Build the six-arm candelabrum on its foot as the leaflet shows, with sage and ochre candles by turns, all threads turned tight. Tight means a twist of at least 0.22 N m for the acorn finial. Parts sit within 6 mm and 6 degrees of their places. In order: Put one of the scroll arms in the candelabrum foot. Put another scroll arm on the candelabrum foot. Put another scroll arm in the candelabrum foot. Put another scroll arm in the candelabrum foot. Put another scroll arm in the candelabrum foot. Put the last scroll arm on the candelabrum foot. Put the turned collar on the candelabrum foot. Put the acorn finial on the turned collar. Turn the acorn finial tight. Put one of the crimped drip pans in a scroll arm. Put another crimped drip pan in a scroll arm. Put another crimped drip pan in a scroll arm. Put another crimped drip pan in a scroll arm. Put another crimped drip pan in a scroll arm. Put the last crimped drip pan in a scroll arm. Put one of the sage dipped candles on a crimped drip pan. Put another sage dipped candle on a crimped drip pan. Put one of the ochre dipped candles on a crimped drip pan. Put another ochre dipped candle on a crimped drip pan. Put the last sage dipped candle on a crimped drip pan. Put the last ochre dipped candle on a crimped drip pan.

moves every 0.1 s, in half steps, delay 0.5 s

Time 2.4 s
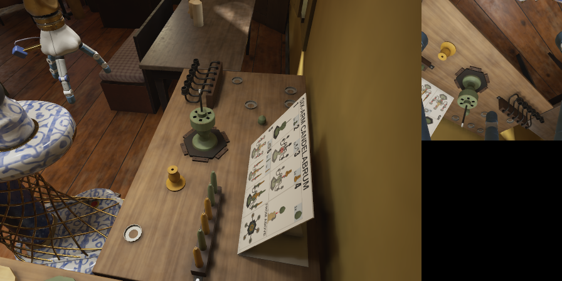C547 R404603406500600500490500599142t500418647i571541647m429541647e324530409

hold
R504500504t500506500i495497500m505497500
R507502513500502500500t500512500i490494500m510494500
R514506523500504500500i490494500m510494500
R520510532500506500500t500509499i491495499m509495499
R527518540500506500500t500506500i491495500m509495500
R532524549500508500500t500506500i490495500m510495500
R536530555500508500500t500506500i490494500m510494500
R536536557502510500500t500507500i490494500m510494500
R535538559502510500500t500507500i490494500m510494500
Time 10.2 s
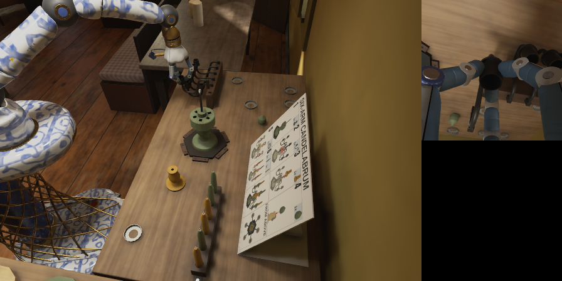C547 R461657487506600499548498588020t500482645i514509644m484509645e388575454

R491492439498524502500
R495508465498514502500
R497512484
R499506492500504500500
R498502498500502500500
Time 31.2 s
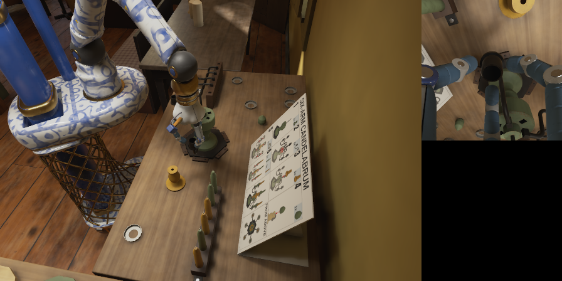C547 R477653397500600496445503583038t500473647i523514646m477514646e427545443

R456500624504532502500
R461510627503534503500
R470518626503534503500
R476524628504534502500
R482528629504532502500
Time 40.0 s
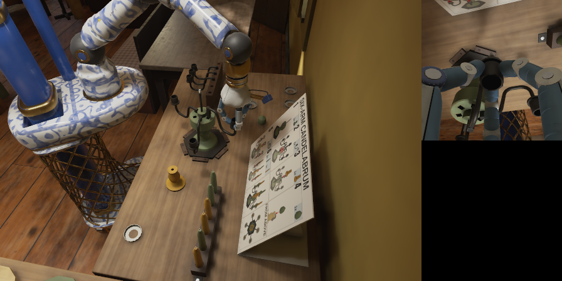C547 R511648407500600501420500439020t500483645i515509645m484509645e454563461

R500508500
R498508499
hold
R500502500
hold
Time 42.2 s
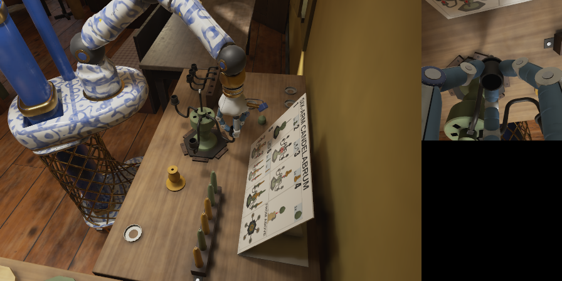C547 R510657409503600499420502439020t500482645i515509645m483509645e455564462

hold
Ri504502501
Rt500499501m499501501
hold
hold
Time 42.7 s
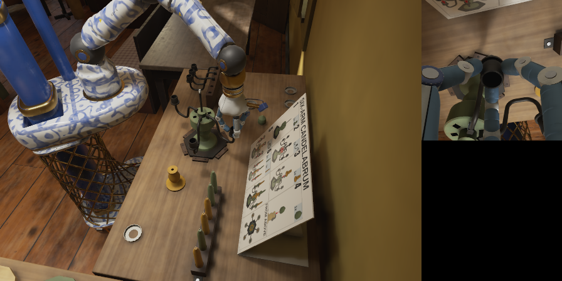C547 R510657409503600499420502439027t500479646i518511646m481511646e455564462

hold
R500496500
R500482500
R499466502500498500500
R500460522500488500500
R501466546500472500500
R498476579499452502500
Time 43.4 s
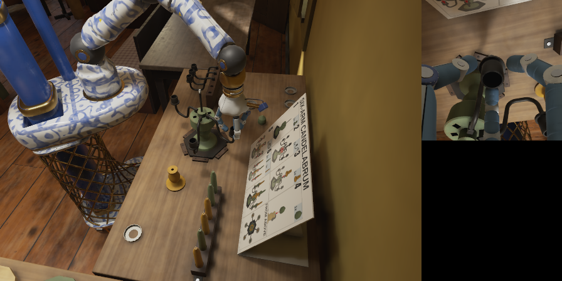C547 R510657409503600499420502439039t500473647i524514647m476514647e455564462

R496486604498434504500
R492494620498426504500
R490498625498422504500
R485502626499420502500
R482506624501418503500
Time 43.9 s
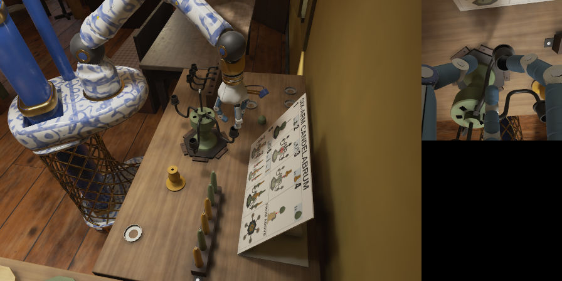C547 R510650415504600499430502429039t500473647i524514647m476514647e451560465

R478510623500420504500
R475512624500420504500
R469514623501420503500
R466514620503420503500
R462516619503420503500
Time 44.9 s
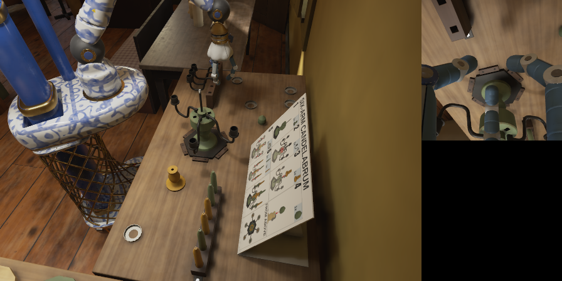C547 R501653479500600499561499421039t500473647i524514647m476514647e434545484

R441526608504422502500
R440526605506424502500
R440526599506428502500
R442526589504436502500
R454522565504450502500
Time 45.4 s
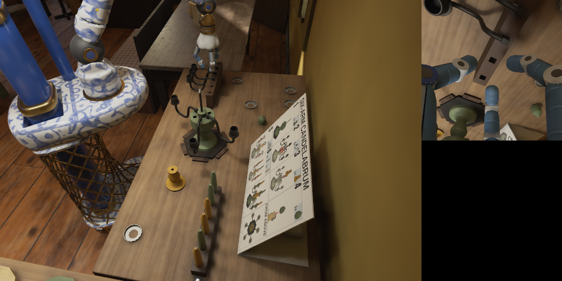C547 R488658509499600499598501483039t500473647i524514647m476514647e430544491

R468516545502466501500
R485508522502484501500
hold
hold
hold
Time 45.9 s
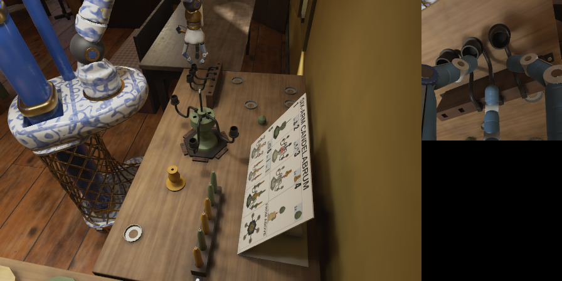C547 R474665535497600500589502545039t500473647i524514647m476514647e429546499

R502520501500500500500
R502540501500498500500
R502548501
R500544500
R498526499
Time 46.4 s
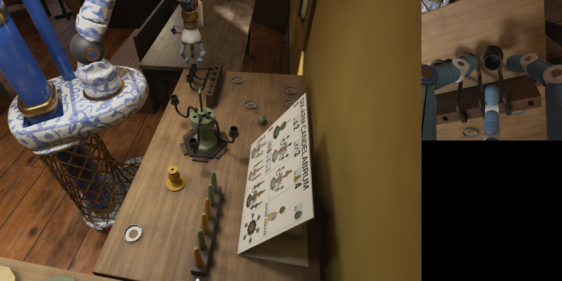C547 R471667539497600501584502555039t500473647i524514647m476514647e429547502

hold
hold
R500500500
Rt500504500i498499500m503498500
Rt500509500i493496500m508495500
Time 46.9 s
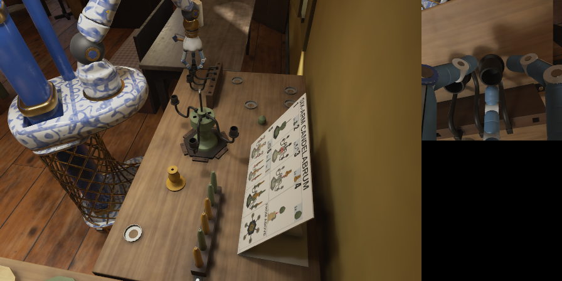C547 R471677539496600500583503556039t500473647i524514647m476514647e434552505

Rt500502499i497498499m503498499
Rt500508497i490494496m510494496
Rt500503500i498499500m502499500
Ri498499501m503498501
Rt500503499i496498499m505497498
Rt500512493i483490490m518489489
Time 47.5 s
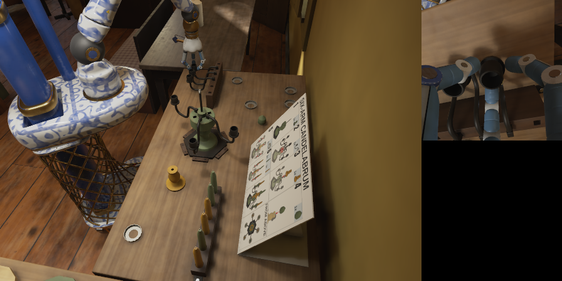C547 R471677539497600501583502555030t500478647i521512647m480512647e434552505

Rt500519489i475486483m525485482
hold
Rt500518490m524486483
R498498499498500495500m525486483
R498496499498500488500t500519490i476486484
R497492501499500487500
R497488501498500488500t500520488i474485481m527484480
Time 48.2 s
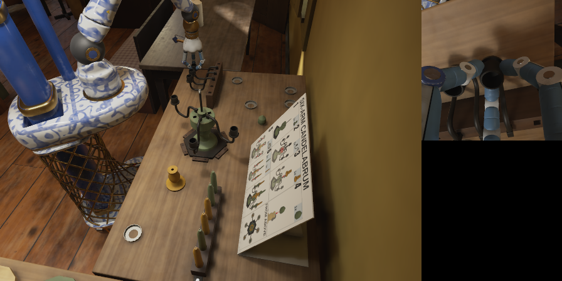C547 R471677539497600501583502555020t500482645i516509645m484509645e434552505

R500474500499500493500
R501458498t500520489
R500444496
R499438491
R496426472498496499500t500517491i477486484m525485482
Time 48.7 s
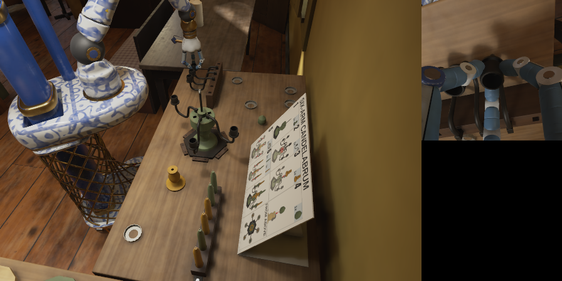C547 R471677539503600500583498555020t500483645i516509645m485509645e431551506

R493418449498494499500t500519490i474485482m528484480
R487420426500490500500
R485430410499488502500t500519489
R484442401499488502500
R484450396497488501500
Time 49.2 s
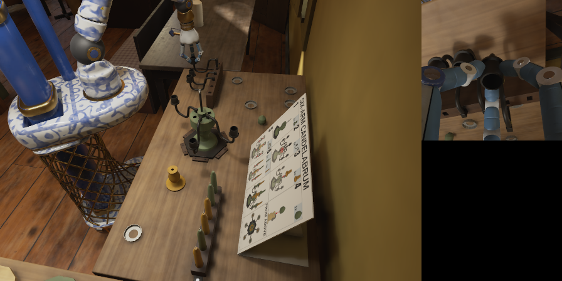C547 R471666538506600499583496555020t500483644i515509644m484509645e424545503

R484456392497488501500
R483462389497486501500
R481466388497486501500
R480470386497486501500
R482474385497488501500
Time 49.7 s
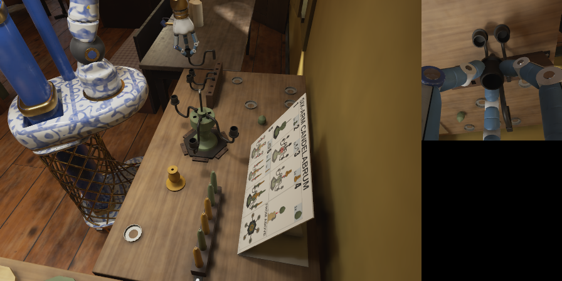C547 R467647519506600500578495563020t500483645i515509644m484509645e410534486

R482480385497486503500
R482482385497486501500
R480486384497486501500
R479490381497486501500
R479494381497486501500
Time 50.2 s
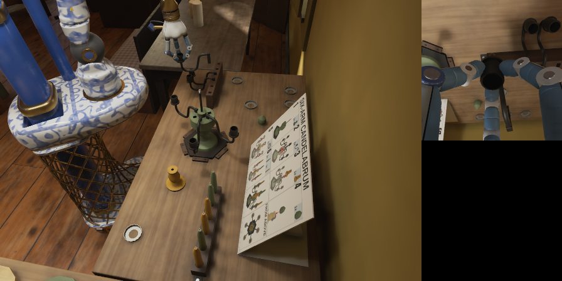C547 R462637491506600501570496572020t500483644i515509644m485509645e393530473

R480498384497486501500
R480504384497486501500
R481512382497486501500
R482520385497488501500t500519490m528484479
R482534396497488501500
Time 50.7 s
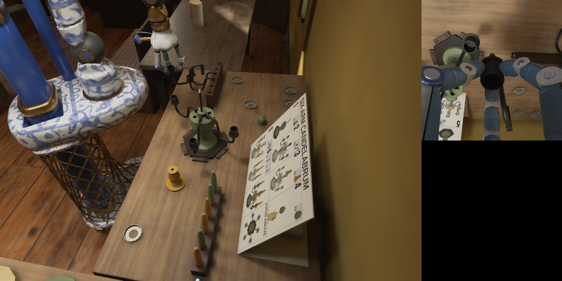C547 R456633461504600501560496580020t500483644i515509644m485509645e384530468

R485548410497490501500
R490548440496494500500
R493538469496496500500
R496524490
R500512496
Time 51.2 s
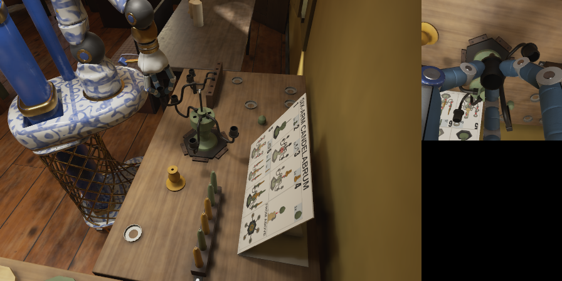C547 R450635432504600502550496587020t500483644i515509644m484509645e390530466

hold
hold
hold
R505506504
R508510507501498503500
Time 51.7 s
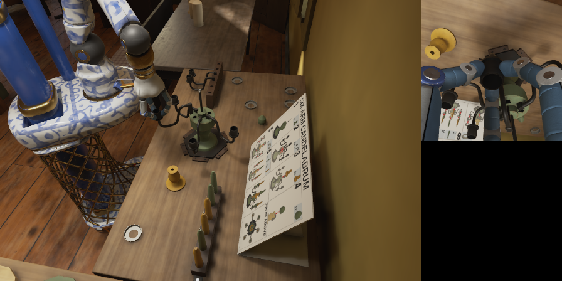C547 R448646419503600501545498589020t500483645i515509644m484509645e404532465

R511512509500498504500
R512512507m529485478
R507512505499500502500
R501510503
R500508500
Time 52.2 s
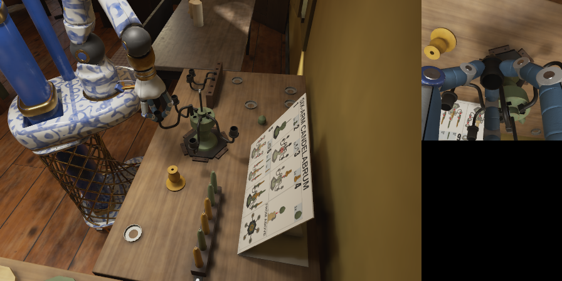C547 R448647419503600500545498590020t500483645i515509644m484509645e405532464

R500508500
R500508500
R500506500
R500506500
R500508500
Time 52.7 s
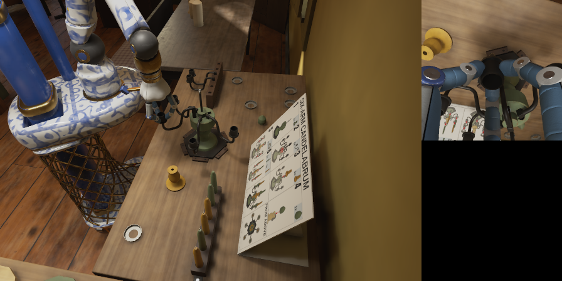C547 R450650420500600500544500590020t500483645i516509644m485510645e410533465

hold
hold
hold
R502508501499500502500
R502518501498500504500
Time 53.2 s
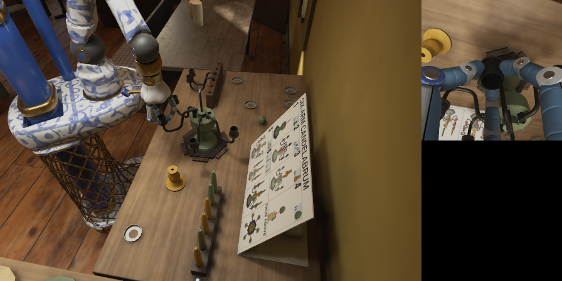C547 R450652420500600500544500590020t500483645i516509644m485510645e412534464

R502524501
R502520501
R500510500
R500502500
hold
hold
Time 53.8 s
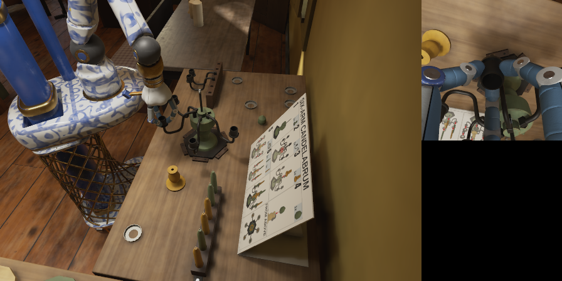C547 R450654420499600500544501590020t500483645i516509644m485510645e415535464

R502500501t500510495i485492492m515491491
Rt500501500i499500500m501500500
Rt500499500i501500500m499501500
Rt500499500i501501500m499501500
Rt500499499i501501499m499501499
Rt500498499i501501499m498501499
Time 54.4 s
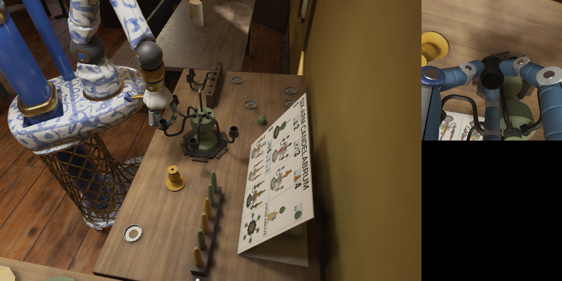C547 R451658420498600499544501590020t500482645i516509645m485509645e417536463

Rt500497500i503502500m497502500
Rt500497500
Rt500499500
Rt500498501i502501501m497502501
Rt500498501i502502501m497502501
Rt500497501m496501501
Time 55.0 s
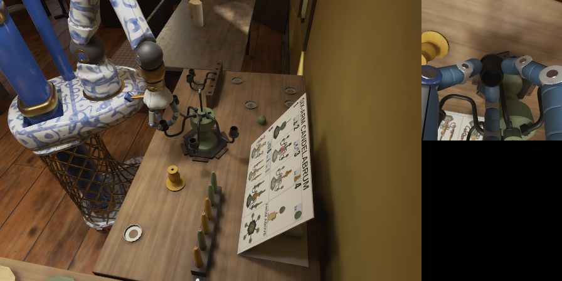C547 R451658420498600499544501590026t500479645i519510645m483510645e418536463

Ri502501501
hold
R500490500
R500472500t500499500
R502458512m500501500
R504454532i500501500
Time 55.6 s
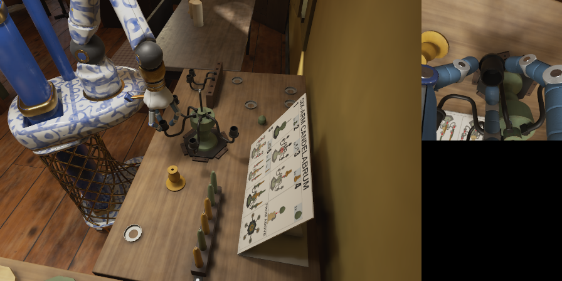C547 R451658420499600499544501590036t500474646i523513646m477513646e418536463

R510460565499498502500
R515470595
R518480615502498501500
R518490624502498501500
R518500626502498501500
R520506627504498502500
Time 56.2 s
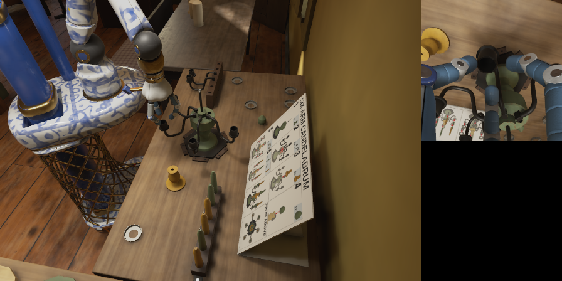C547 R451650423499600499544501590038t500473646i523513646m477514646e410533466

R520512627504498502500
R520518627
R519524629504498500500
R518530626504496500500
R517538622
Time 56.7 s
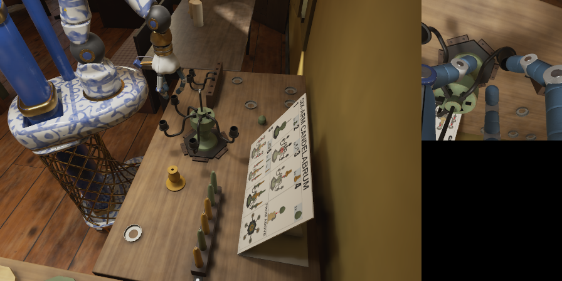C547 R456646452498600498542502591039t500473646i523514647m477514646e399530470

R518544620504498502500
R518550615
R515554606e549532570
R513550585503498499500
R508540559
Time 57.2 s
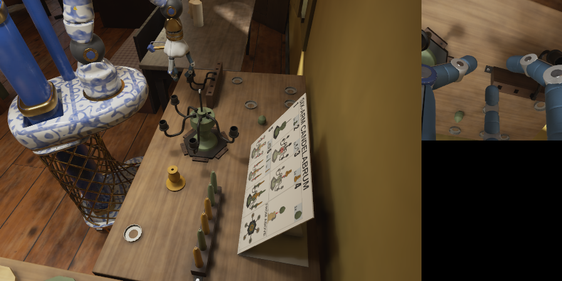C547 R462651484497600499540502591039t500473646i523514647m477514646e406532478

R505526535
R503514514
hold
R501500498
hold
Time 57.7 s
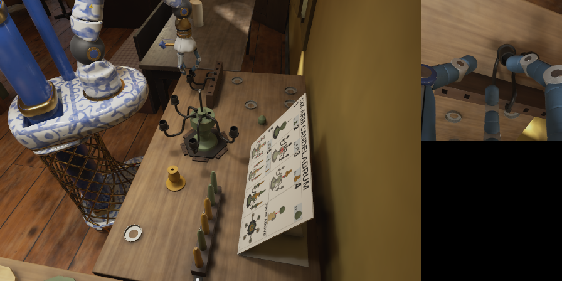C547 R466663512496600499539502592039t500473646i523514647m477514646e419539495

R499510502
R497532501
R497546501
R497548501
R498538499
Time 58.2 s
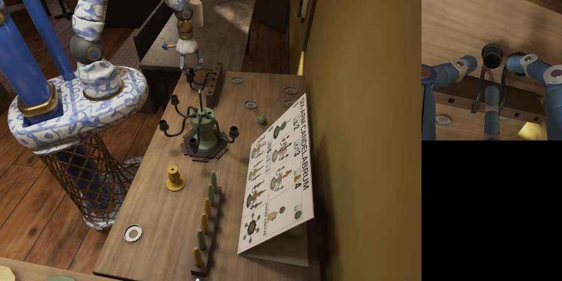C547 R467667516497600500539501592039t500473646i523514647m477514646e421541498

hold
hold
hold
hold
Rt500505500i496497500m504497500
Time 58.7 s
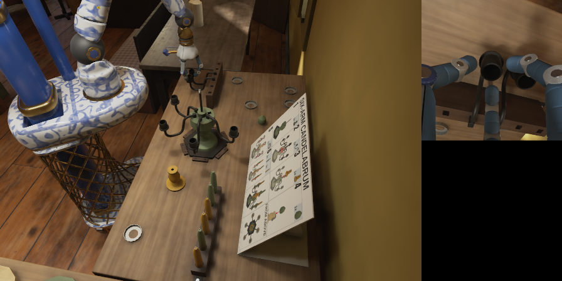C547 R466675517497600500539501592039t500473646i523514647m477514646e426545501

R500500500t500510500i491494500m509494500
Rt500506500i495497500m505497500
Rt500506498i491495496m509495497
Rt500514493i481489489m519489489
Rt500523488i471483480m528484480
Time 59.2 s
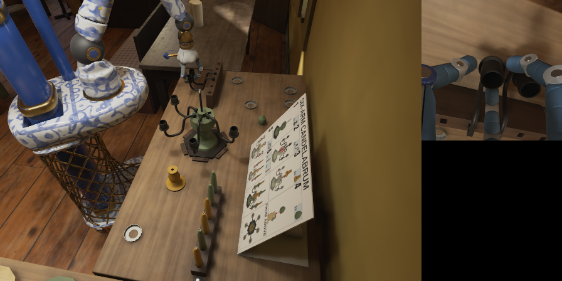C547 R466677516497600500539501592039t500473646i523514647m477514646e428546501

R500498500501500498500t500523487i472484480m529484479
R497498501499500491500t500522488m528484481
R497496501498498488500i473484481
R497492501496498488500m528484480
R498480499497500490500
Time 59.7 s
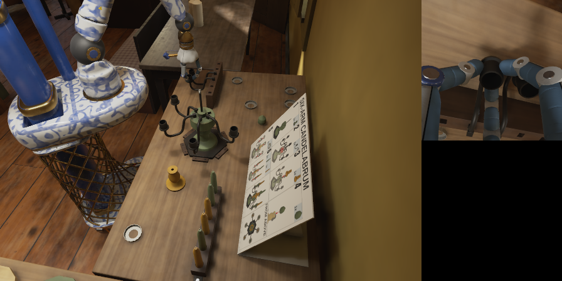C547 R466677516497600500539501592021t500481645i516509645m484509645e428546501

R500462500
R502448496501502498500
R507442492500508500500
R518438477500524500500
R534434458502546501500
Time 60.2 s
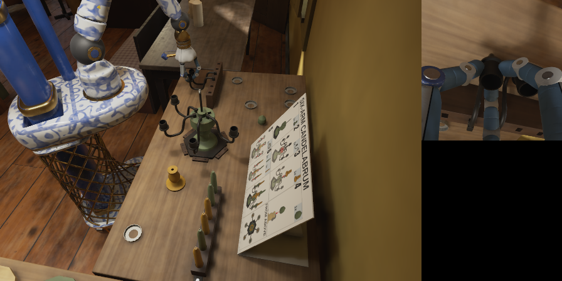C547 R466676517504600499538499592020t500482645i515509645m484509646e424545503

R549438438502564501500
R555450429502574501500
R555460428502576501500
R555466428502576501500
R555472428502576501500
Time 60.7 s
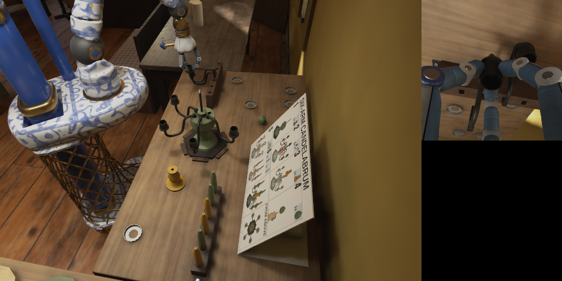C547 R468662513505600499549498587020t500482645i515509645m484509646e416539497

R555476428502576501500
R555478428502578501500e534516507
R554480425500578500500i474484482m529485479e539522511
R554482425499576502500
R554484427499576502500
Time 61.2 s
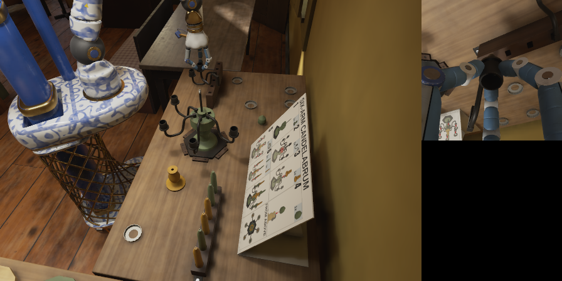C547 R482650495503600499593497537020t500482645i515509645m484508646e416537491

R555488428500576500500
R555490428498576499500
R554492427497576501500
R554496427499576502500
R553500429500576500500
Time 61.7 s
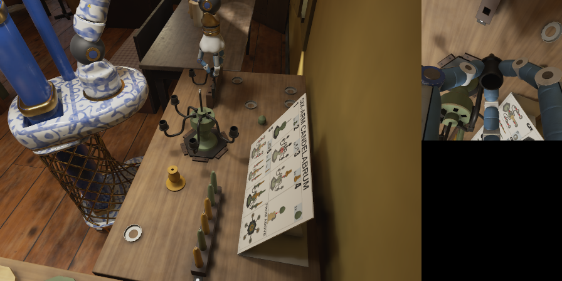C547 R495645477501600500597499475020t500482645i515509645m484509646e426542492

R552506431498572499500
R542510444497560501500
R529516462498540499500
R515516478498522499500
R505510489498510499500
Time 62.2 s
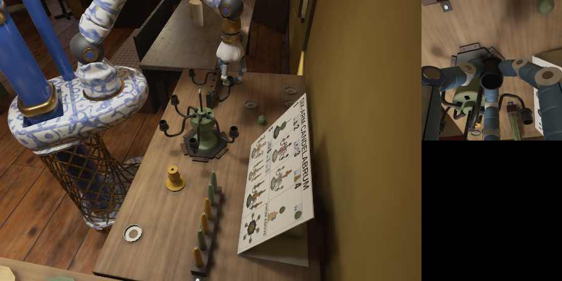C547 R510643456498600500552501414020t500482645i515509645m484509646e441552491

R503504497
hold
R500498500
R500498500500500500500
hold
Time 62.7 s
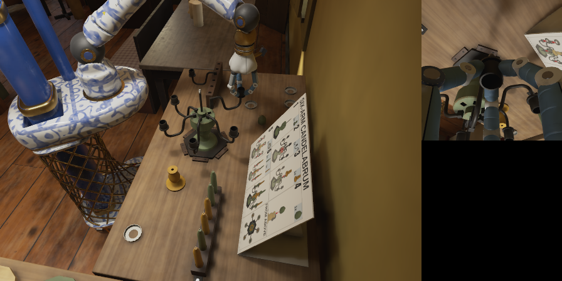C547 R518646445497600499514500401020t500482645i515509645m484509646e453563486

R496500498500502500500
R493504495501502498500
R490508492502502496500i475484483m529483479
R489508491503504497500
R492508493503502497500
R495510496
R498510499
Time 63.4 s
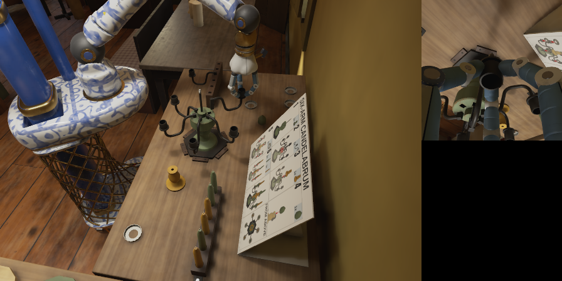C547 R519647444498600499513500401020t500482645i515509645m484509646e453563485

R500508500
R500506500
R500506500
R497508501
R498508499i473485483m528483479
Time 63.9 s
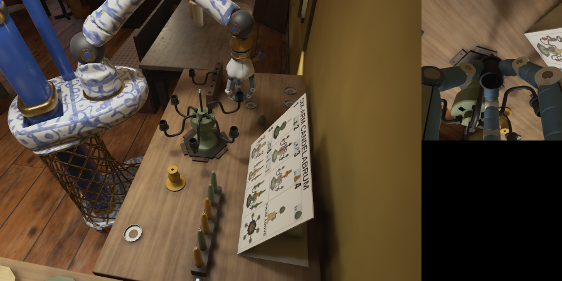C547 R517649443501600501511501401020t500482645i515508645m485509645e452562484

R500506500
hold
R500500500i472485481m527483479
hold
hold
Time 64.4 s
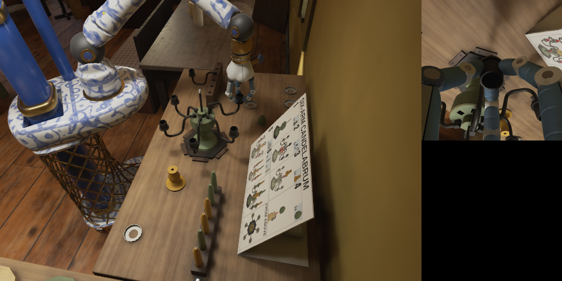C547 R517651443500600501511501401020t500482645i516508645m485509645e453562485

R500492500
R502484501499500502500
R502478501
R502480501498500504500
R500486500
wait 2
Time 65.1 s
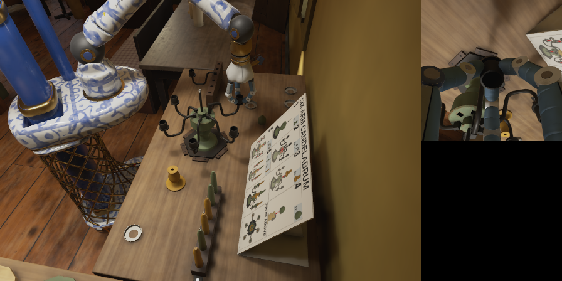C547 R517652443500600501511501401020t500482645i516508646m485509645e453563485

hold
R496500498501506492500e489490511
R494502498500508483500
R496504500500506485500i471486481m526482480
R498506499
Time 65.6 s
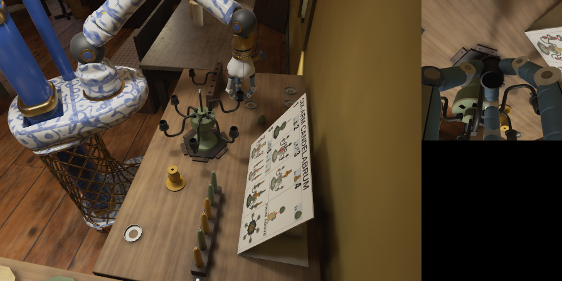C547 R517648443499600501511501401020t500482645i516508646m485509645e453562485

R500508500
R500508500
R500508500
R500508500
R498508499
